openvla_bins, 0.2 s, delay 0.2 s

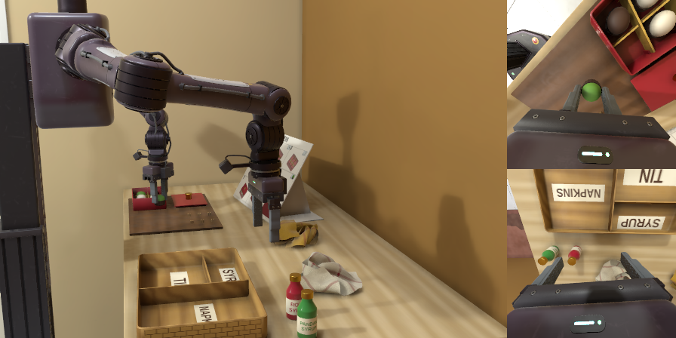R 27 131 1289, 1 98 20, -28 -18 94, 110. L -327 102 2040, 2 98 20, 54 -18 82, 39. Base. Camera 573, -1 -98 -20

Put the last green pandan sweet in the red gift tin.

128 128 128 128 128 128 255 120 118 152 128 128 128 84 128 128 128
